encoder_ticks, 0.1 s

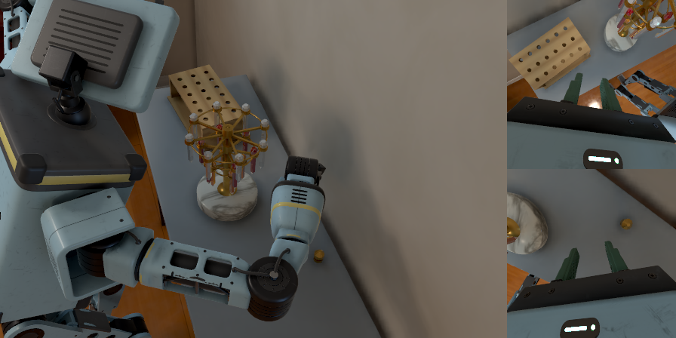R joints 111 50 -85 99 87 -84 19, 539 -249 150, 7 11 -99, 50 -86 -6, 48. L joints -19 103 71 122 114 -79 -6, 424 305 344, 28 -36 -89, -79 -61 0, 33. Torso joints 403. Base. Camera -10 -860 1220, 38 56 -74, 85 -52 5
3310,2613,1082,3178,3039,1098,2268,48,1833,3216,2856,3438,3343,1153,1979,33,403,0,0,2048

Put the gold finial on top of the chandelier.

3302,2604,1061,3132,3026,1105,2335,49,1834,3212,2851,3438,3338,1145,1980,33,405,0,0,2048
